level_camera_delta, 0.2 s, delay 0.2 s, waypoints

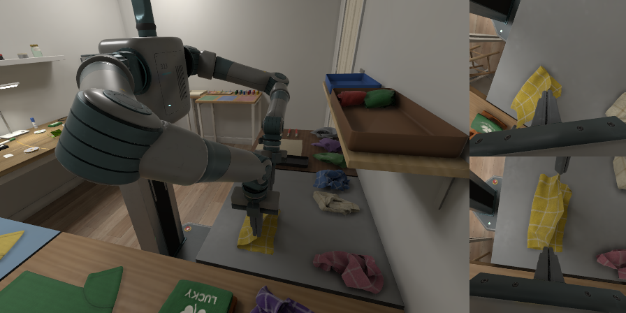R 42 535 516, 4 99 15, 96 1 -27, 2. L 104 537 723, -10 94 -32, 86 25 44, 1. Camera 1377, -2 46 89, 100 5 0

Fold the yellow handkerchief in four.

R528537486501500499499 L528537486500501499499
